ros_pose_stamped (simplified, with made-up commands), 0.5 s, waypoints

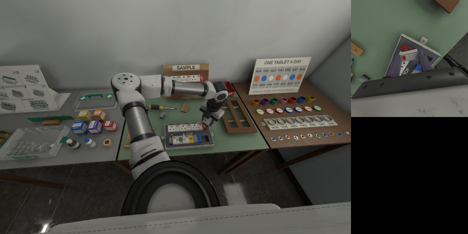R 620 -219 93, 1 0 -100, -76 -65 -1, 44. Base. Head -4 53. Camera 244 -6 645, 61 -5 -79, -8 -100 0
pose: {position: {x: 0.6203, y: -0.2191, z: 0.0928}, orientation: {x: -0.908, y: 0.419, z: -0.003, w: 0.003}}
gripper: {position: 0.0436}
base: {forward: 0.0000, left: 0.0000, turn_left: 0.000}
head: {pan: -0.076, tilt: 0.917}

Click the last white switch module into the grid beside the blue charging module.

pose: {position: {x: 0.5460, y: -0.1891, z: 0.0822}, orientation: {x: -0.712, y: 0.702, z: 0.004, w: 0.002}}
gripper: {position: 0.0338}
head: {pan: -0.079, tilt: 0.917}
